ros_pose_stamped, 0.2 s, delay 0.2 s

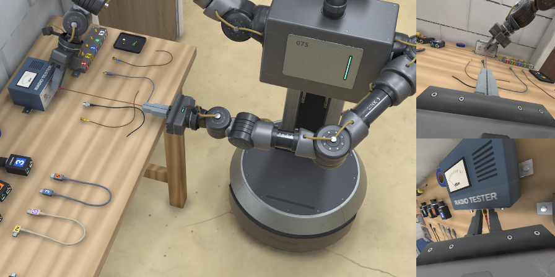R 411 -718 49, 51 -24 -83, -85 -1 -52, 15. L 412 -439 47, 3 -100 -1, -100 -3 -1, 0. Camera 1408 39 1358, -58 -17 -80, -29 96 0
right_pose: {position: {x: 0.4113, y: -0.7185, z: 0.0490}, orientation: {x: -0.654, y: 0.697, z: -0.274, w: 0.106}}
right_gripper: {position: 0.0146}
left_pose: {position: {x: 0.4117, y: -0.4389, z: 0.0469}, orientation: {x: 0.507, y: -0.497, z: 0.506, w: 0.490}}
left_gripper: {position: 0.0004}

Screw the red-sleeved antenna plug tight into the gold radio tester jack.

right_pose: {position: {x: 0.4130, y: -0.7186, z: 0.0490}, orientation: {x: -0.702, y: 0.702, z: -0.105, w: -0.069}}
left_pose: {position: {x: 0.4124, y: -0.4387, z: 0.0468}, orientation: {x: 0.507, y: -0.497, z: 0.506, w: 0.491}}
left_gripper: {position: 0.0032}
